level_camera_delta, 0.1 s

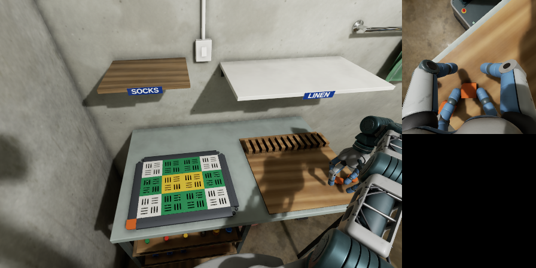R 586 683 452, -16 96 -25, -24 20 95, 64, tips 0 -45 157, 45 0 157, 0 38 158, -40 0 158. Base. Camera 1540, 0 67 74, 100 0 0

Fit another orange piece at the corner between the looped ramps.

R500500500500500500495t500500500i500500500m500495499r505500500 B500500500
